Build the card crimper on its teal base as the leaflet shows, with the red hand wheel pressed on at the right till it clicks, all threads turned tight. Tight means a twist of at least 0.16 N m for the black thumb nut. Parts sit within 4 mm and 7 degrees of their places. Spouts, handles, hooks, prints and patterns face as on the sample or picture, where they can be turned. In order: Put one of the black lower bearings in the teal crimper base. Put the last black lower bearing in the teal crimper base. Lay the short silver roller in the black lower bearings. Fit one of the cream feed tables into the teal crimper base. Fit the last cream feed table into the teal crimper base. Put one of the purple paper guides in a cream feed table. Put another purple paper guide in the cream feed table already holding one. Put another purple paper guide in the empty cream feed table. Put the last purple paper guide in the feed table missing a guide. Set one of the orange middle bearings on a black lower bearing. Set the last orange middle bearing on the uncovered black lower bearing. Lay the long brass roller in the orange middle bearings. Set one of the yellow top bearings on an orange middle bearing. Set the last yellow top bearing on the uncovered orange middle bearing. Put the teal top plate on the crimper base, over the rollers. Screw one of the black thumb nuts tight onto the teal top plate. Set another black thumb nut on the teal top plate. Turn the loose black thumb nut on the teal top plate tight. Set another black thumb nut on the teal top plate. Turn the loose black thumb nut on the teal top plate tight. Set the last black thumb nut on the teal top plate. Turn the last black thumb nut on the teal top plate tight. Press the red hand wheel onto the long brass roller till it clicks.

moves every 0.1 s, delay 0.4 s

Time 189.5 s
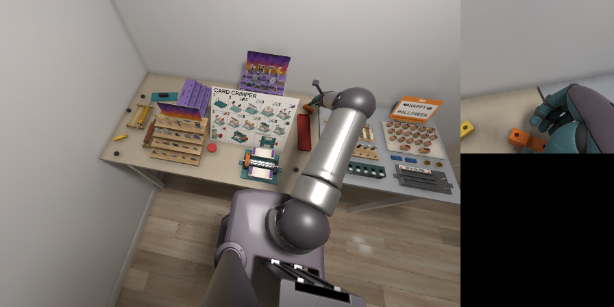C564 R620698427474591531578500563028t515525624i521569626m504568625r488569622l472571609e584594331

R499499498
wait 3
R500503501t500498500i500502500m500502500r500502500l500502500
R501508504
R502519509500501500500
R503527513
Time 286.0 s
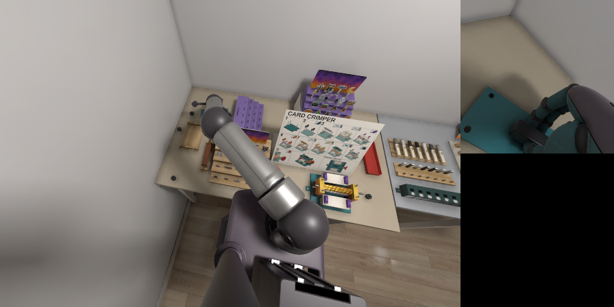C564 R475713424501600500497500600013t515533624i524560625m506560625r490543556l478542551e490607326

R514432487
R523431480500501500500
R531434473
R538439468500502500500
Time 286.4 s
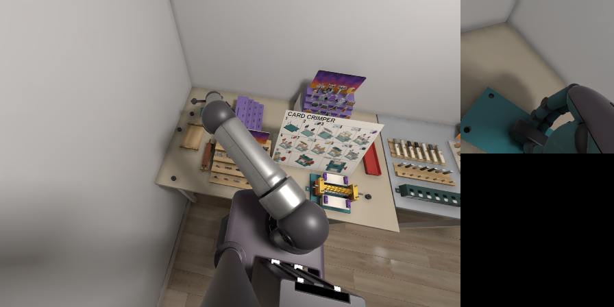C564 R476705423501600500497500600013t515533624i524560625m506560625r490543556l478542551e491601327

R542443464
R545446462500502500500
R546448460
R547448460499502500500
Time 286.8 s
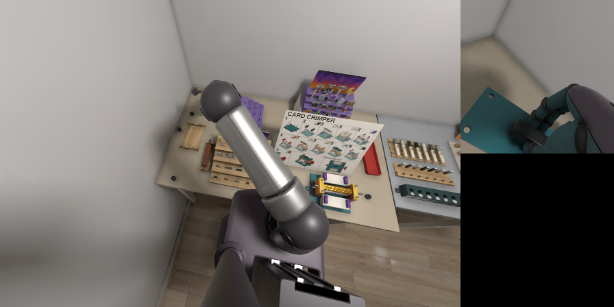C564 R482685418501600501498499600013t515533624i524560625m506560625r490543556l478542551e494580322

R546449460499502500500
R546449460499502500500
R547449461500502500500
R547449460500503500500
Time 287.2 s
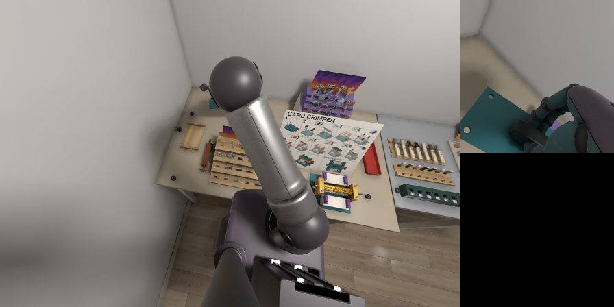C564 R496669407500600501500499600013t515533624i524560625m506560625r490543556l478542551e502560314

R548449460
R549452459499503500500
R551455458
R552459456499502500500
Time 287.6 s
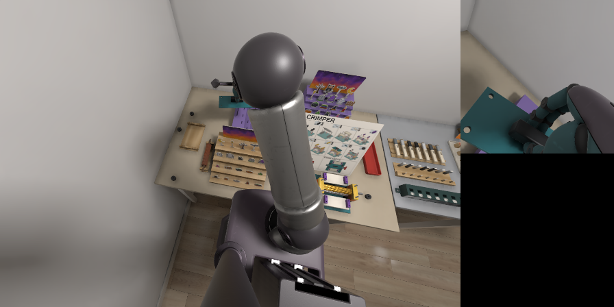C564 R509653395500600501502499600013t515533624i524560625m506560625r490543556l478542551e512544303

R554463455500503500500
R555469453
R557475452500503500500
R558482451499503500500
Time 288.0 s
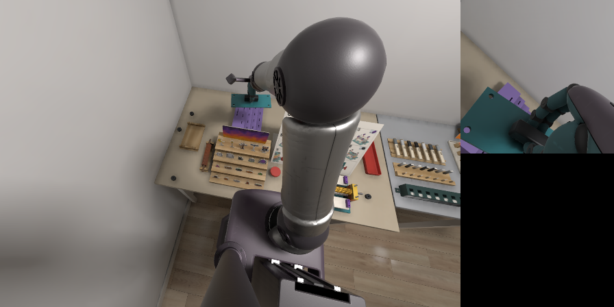C564 R524639383500600501504499600013t515533624i524560625m506560625r490543556l478542551e524532288

R560488450499503500500
R560496449499503500500
R560503449500503500500
R559511450
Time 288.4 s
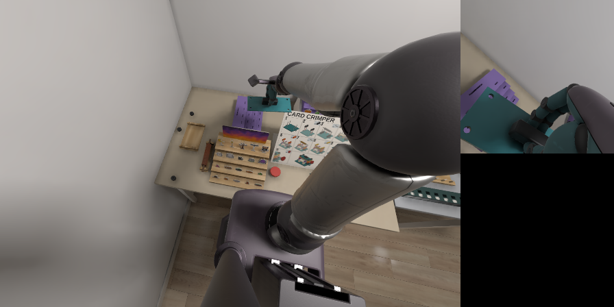C564 R541630369500600501507499600013t515533624i524560625m506560625r490543556l478542551e535526272

R559518452500503499500
R557525453
R556530454499502499500
R554535456500502500500
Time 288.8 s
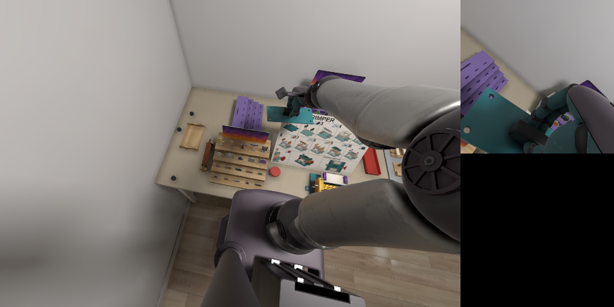C564 R559629354500600500511500599013t515533624i524560625m506560625r490543556l478542551e542524258

R552539458500502499500e497504554
R551541459501503499500
R551543460
R551544460501503498500
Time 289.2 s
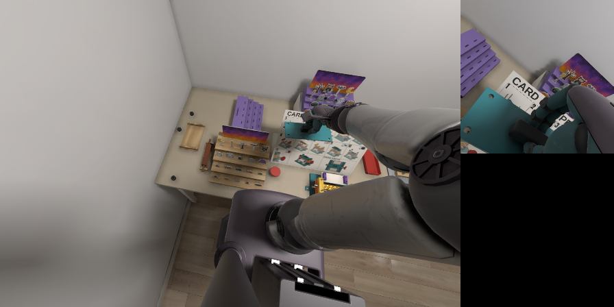C564 R576636339500600500513500599013t515533624i524560625m506560625r490543556l478542551e542524256

R551545460
R551545460500502499500
R550545459500502499500
R549545459500502499500
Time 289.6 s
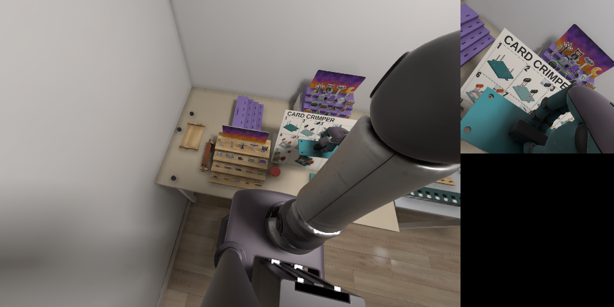C564 R591649327499600500516500599013t515533624i524560625m506560625r490543556l478542551e542526275

R548546458500503499500e574555541
R546544460e570558532
R543542462500502500500
R533535470
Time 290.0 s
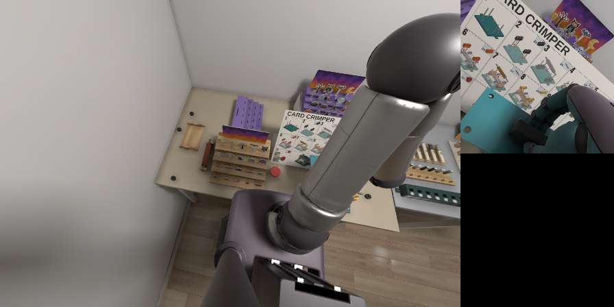C564 R606663314500600500518500598013t515533624i524560625m506560625r490543556l478542551e557536299

R521529480500501500500
R510519489
hold
hold
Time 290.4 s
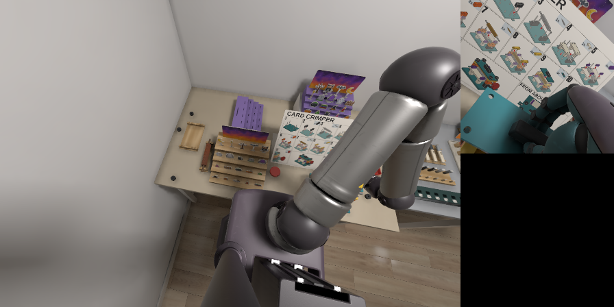C564 R620677303501600500521500598013t515533624i524560625m506560625r490543556l478542551e579553310

hold
hold
hold
hold
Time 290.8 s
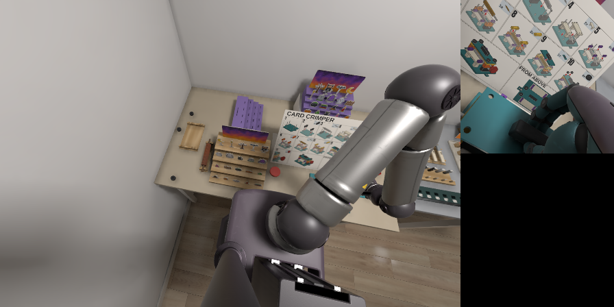C564 R624683299501600500521500598013t515533624i524560625m506560625r490543556l478542551e588561311

R498499499
R497500499
hold
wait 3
R499500500501500500500
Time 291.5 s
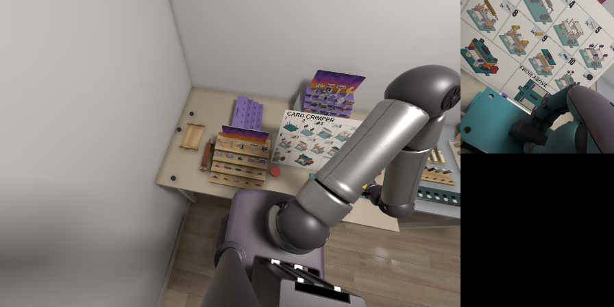C564 R624684299501600500521500598013t515533624i524560625m506560625r490543556l478542551e589562311

R499502500501501500500
R499504500
R499505499
R499505499
R499505499
R499505499
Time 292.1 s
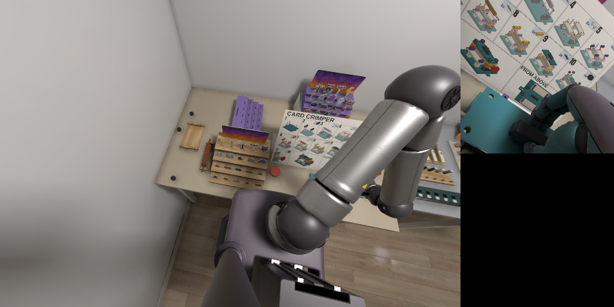C564 R624684299501600500521500598013t515533624i524560625m506560625r490543556l478542551e589562311

R499506499i498488496m500489495
R499506499
R499506499
R499505499
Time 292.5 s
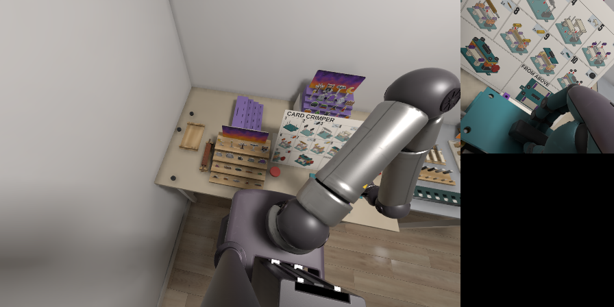C564 R624686299501600501522499598013t515533624i524560625m506560625r490543556l478542551e590564312

R499505499
R500505499
R500506499
hold
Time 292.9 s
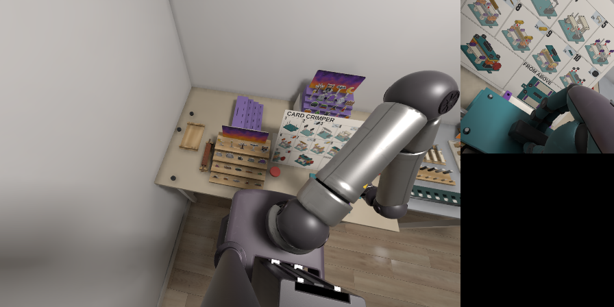C564 R624688299501600501522499598013t515532624i524560625m507560625r490543556l478542551e591565312

R499499499
hold
hold
Rt504522492
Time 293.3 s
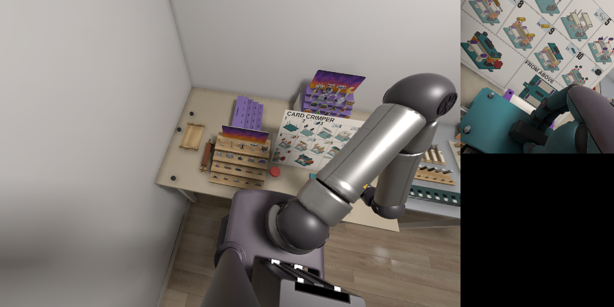C564 R624690299501600501522499598013t515532624i524560625m507560625r490543556l478542551e593567312

hold
hold
R500499499
hold
R501499498
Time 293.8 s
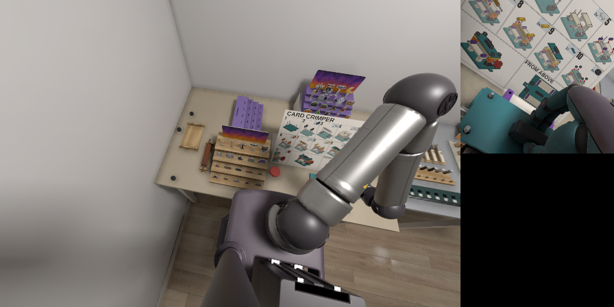C564 R624690299501600501522499598013t515532624i524560625m507560625r490543556l478542551e592567312

hold
R501500499
R500500501
hold
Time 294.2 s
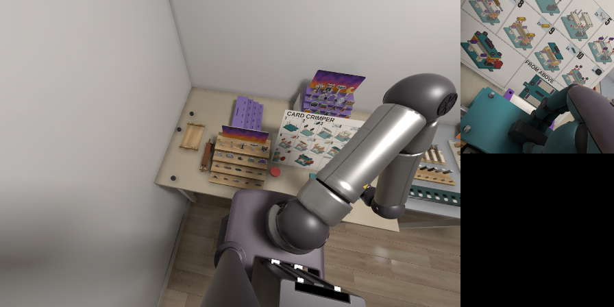C564 R624690299501600501522499598013t516532624i524560625m507560625r490543556l478542551e593567312

R498500501
R497500500
R497501499
hold
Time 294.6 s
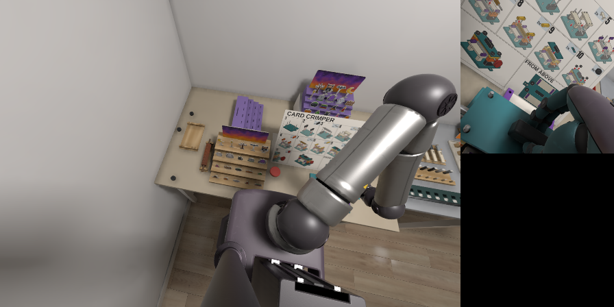C564 R624690299501600501522499598013t516532624i524560625m507560625r490543556l478542551e593567312

R498501498
R499500497
R500501498
hold
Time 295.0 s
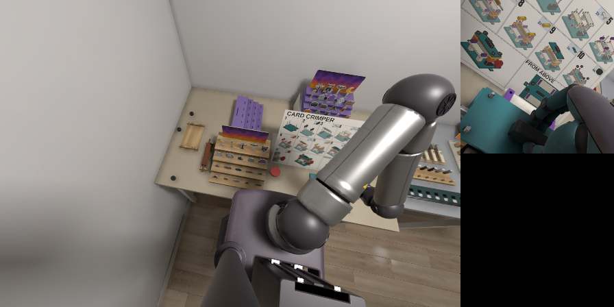C564 R624691300501600501522499598013t516532624i524560625m507560625r490543556l478542551e593567312

hold
R499499499
hold
R499499499
hold
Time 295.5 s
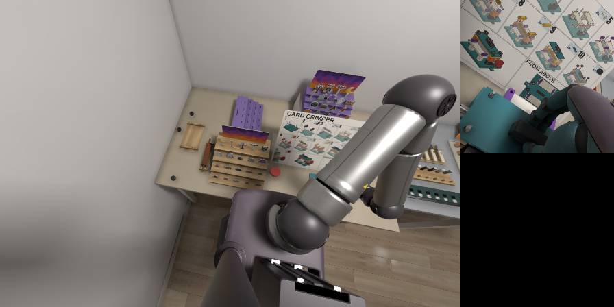C564 R624691299501600501522499598013t516532624i524560625m507560625r490543556l478542551e593568312

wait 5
Rt502515496i498492497m499493497
Rt500503499i500498499m500498499
Rt500498500i500502500m500501500
Rt500497500i500504500m500504500
Rt500496500i500504500m500504500
hold
Rt500499500i500502500r500498502l500499502
Rm499501500r500499504l500499503
Rr500498507l501498506
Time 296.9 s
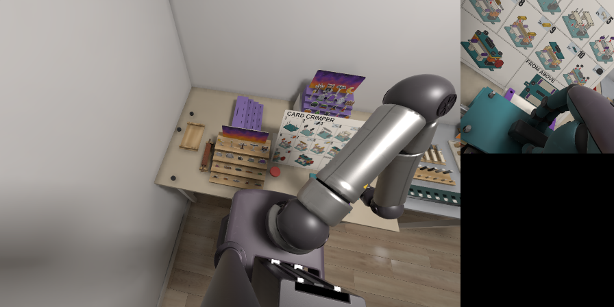C564 R624691299501600501522499598019t515529624i524563625m507563625r490543556l478542551e593567312

Rl500499504
Rr500500504
Rr500500502l500500502
Rr500500502
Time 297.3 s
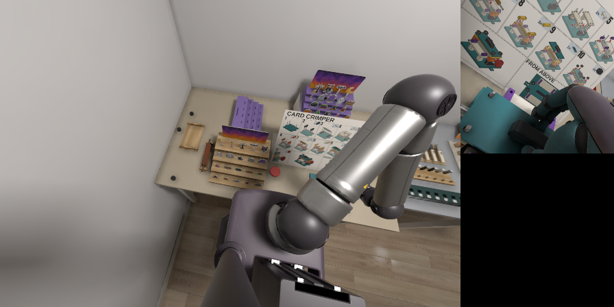C564 R624691299501600501522499598023t515528624i524565625m507565625r490542559l478541553e593567312

hold
Rr500500502l501500501
R499498499r500499501
R500493499r500499501l500500501
R503487499501502500500l500499501
R514482498501508500500
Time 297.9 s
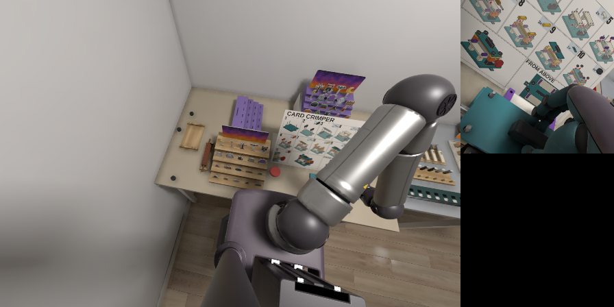C564 R624691299501600501522499598023t515528624i524565625m506566625r490541565l478540558e593567312

R526481496500514500500t500497500i500504500m500504500
R538483494500520500500
R545486494500523500500t500495500i500506500m500506500
R549491493500526500500t500496500
R550497493500527500500
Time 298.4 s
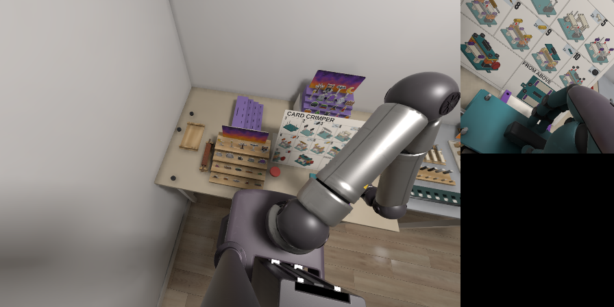C564 R625688299501600501524499597023t515528624i524565625m506566625r490540566l478539559e592565311

R550506493500527500500
R550515493500526500500
R550525493500526499500
R549532494500526499500
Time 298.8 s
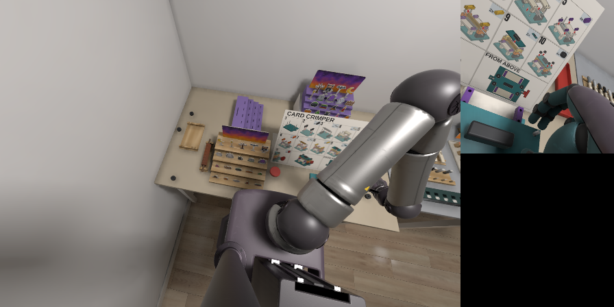C564 R637683298500600501545499589034t515523624i524571625m506571625r490540566l479539559e592562309

R548536494500526500500
R544536494500524500500
R535530495500519500500
R524521496500514499500
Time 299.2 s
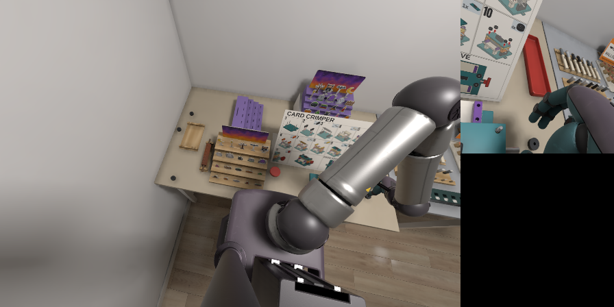C564 R653687296500600501568500573035t515522624i524572625m506572625r490540566l479539559e596567309

R513512498
hold
hold
hold
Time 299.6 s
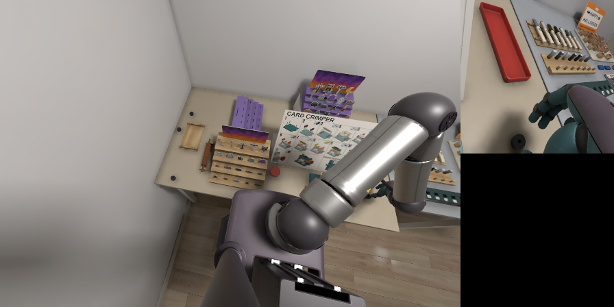C564 R667698294500600501585500553035t515522624i524572625m506572625r490540566l479539559e602577309

hold
R499504499
R499509499
R500519499
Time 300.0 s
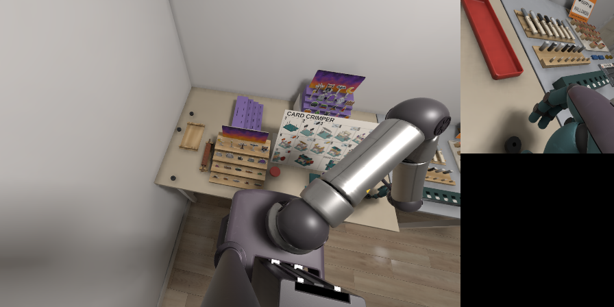C564 R671701294500600501588499547035t515522624i524572625m506572625r490540566l479539559e604581310

R500528499
R500532499
R499531499
R499525499500500500500
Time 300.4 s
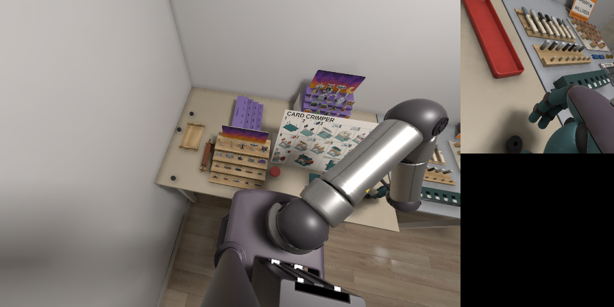C564 R671703294500600500588499547035t515522624i524572625m506572625r490540566l479539559e604582310

R499518499
R499511499
hold
hold
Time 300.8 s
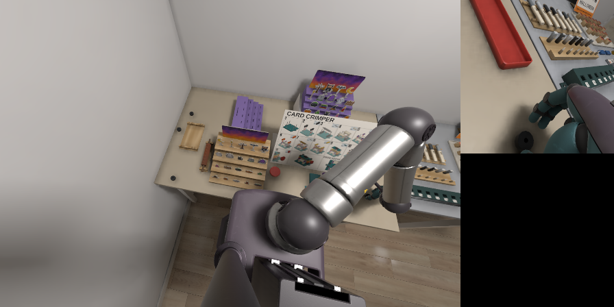C564 R671712294500600500588500547035t515522624i524572625m506572625r490540566l479539559e607590311

hold
hold
Rt500506500i500495500m500495500
hold
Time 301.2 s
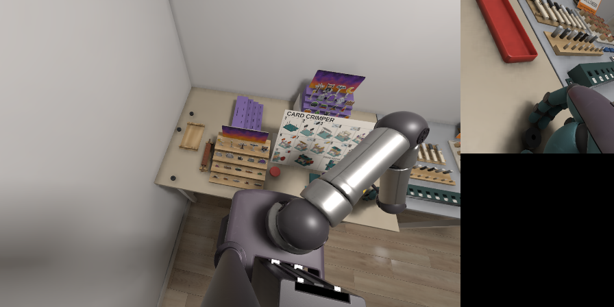C564 R671716294500600500588500548035t515522624i524572625m506572625r490540566l479539559e608594311

Rt500506500i500495500
Rt500505500i500495500m500495500
Rt500504500i500495500
Rt500504500i500495500m500495500
Rt500502500i499499500m500499500
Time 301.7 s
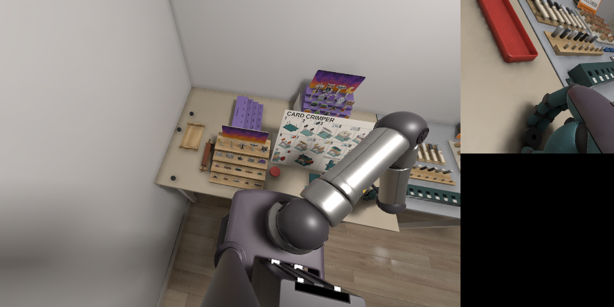C564 R671716294500600500588500547026t515527624i524568625m506568625r490540566l479539559e608594311

Rt500506498i499498499m500498499r500500499l500500499
Rt501511496i499496498m500497498r500500497l501500497
hold
Rt501510497i499494498m500495498r500500497l501501497
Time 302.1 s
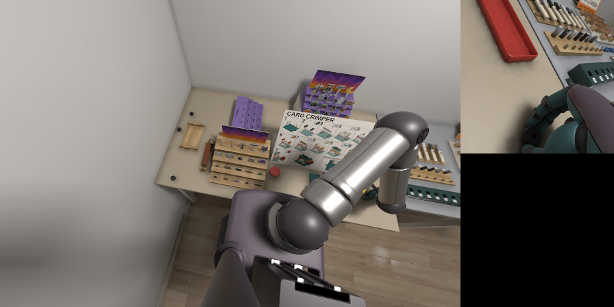C564 R671716294500600500588500547020t515529625i524564626m506564626r490540566l479539559e608594311

Ri499494499r500500497l501501497
Rr500500497
Rr500500497l500500498
hold
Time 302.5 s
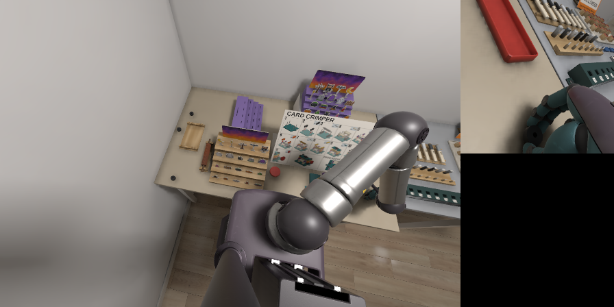C564 R671716294500600500588500547019t515531624i524564625m507565625r490540563l479539557e608594311

Rr500501497l500500498
hold
R499498499
R499493499r499501499l500501499
R499485499
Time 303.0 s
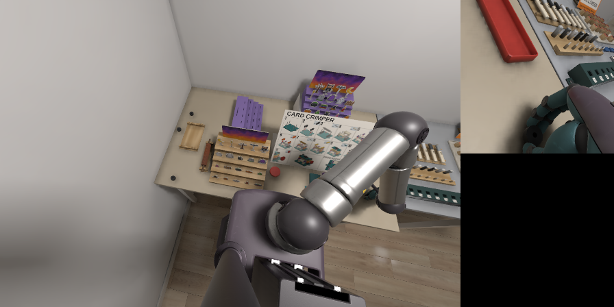C564 R671716294500600500588500547019t515531624i524564626m507565625r490540560l479540554e608594311

R496470500
R490457502500499500500r500501499l500501499
R477448506500497500500
R463446510500494500500
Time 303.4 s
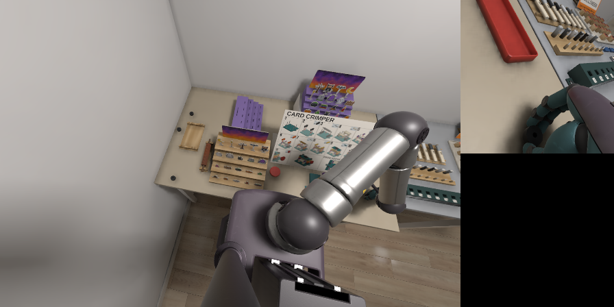C564 R671716294500600500588500547019t515531624i524564626m507565625r490541557l479540552e608594311

R451449513500493500500
R444454515500492500500
R442460515500492500500
R446466514500492500500
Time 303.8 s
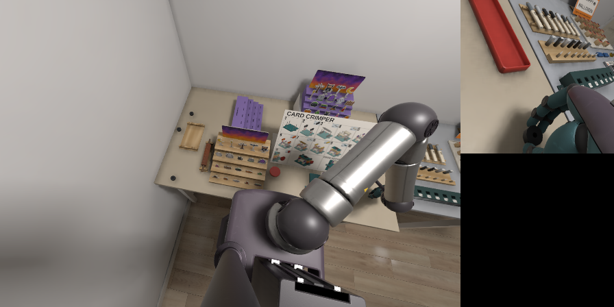C564 R669705294500600500588499548019t515531624i524564626m507565625r490542556l478542551e604584312

R460480510e473473500
R475493506500496501500e487487500
R488501502
hold
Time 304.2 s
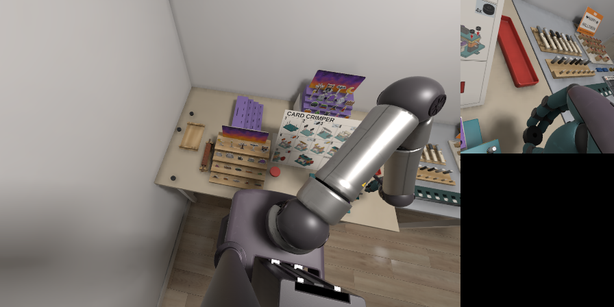C564 R654690299501600500584499555019t515531624i524564626m507565625r490542556l478542551e591569315

hold
R499500499
hold
hold
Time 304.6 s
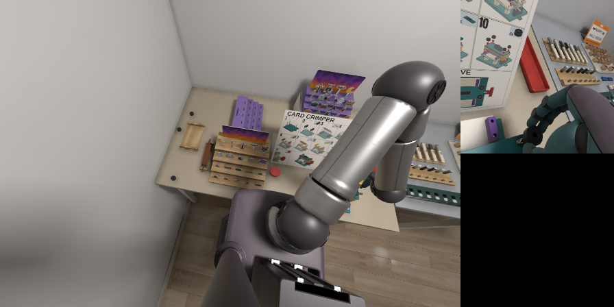C564 R643686302501600500581500559019t515531624i524564626m507565625r490542556l478542551e585563316

R499501499
R498502499501500500500
R498504498
R498506498501501500500
R498506498
R498506499
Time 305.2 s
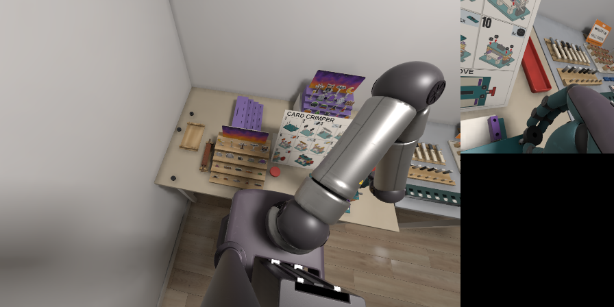C564 R643686302500600500580500559019t515531624i524564626m507565625r490542556l478542551e585563316

R499505499t500509498r500501499
R499505499
R499505499
R499505499
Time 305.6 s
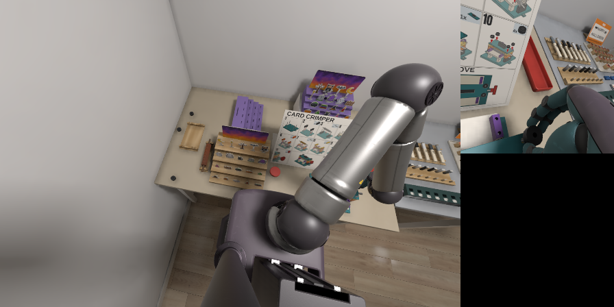C564 R643688302500600501581499559019t515531624i524564626m507565625r490542556l478542551e586565316

R499505499
hold
hold
hold
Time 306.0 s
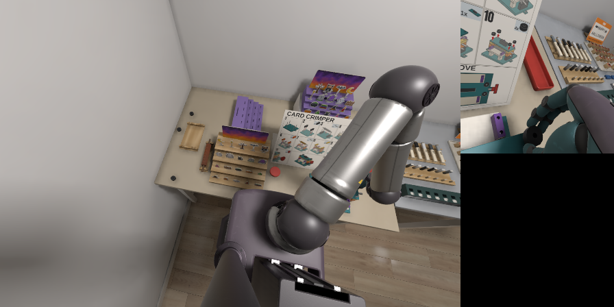C564 R643690302500600501581499559019t515531624i524563626m507564625r490543556l478542551e587567317

R499500499500523501500
R499500499500546501500e463498522
R498500499500566501500t502509498m499494498e442506537
R497500499500571501500t502507499i499496499m499496499e438511538
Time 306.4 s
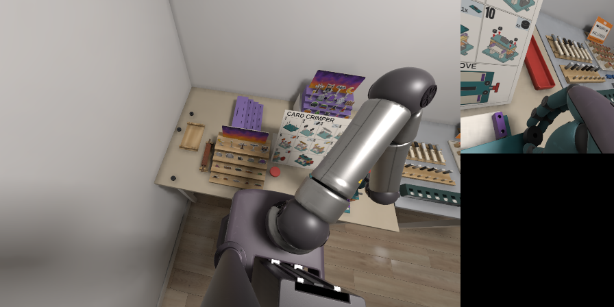C564 R643691302500600501581499559019t515531624i524563626m507565625r490543556l478542551e587568317

R497499498500555500500t501502500i500499500m500499500
R498499498500534499500t500499500i500501500m501501500
Rt500496500i500503500m501503500
hold
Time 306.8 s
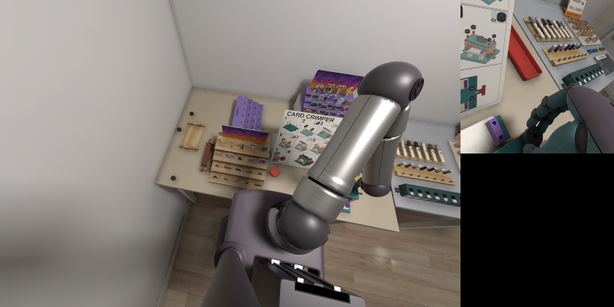C564 R643691302499600501596500528018t514530624i524563625m507564625r490543556l478542551e579567322

Rt500498500
Rm500499500
R500499500499500500500
R500499501
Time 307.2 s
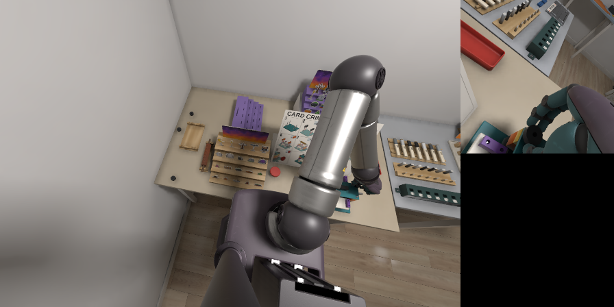C564 R643691301500600502598501481022t515529624i524566626m507567625r490543556l478542551e568569329

R492499502i499499500e486506508
R486500501
R487500488i500498499e483514513
R494500474m500497499e494519511
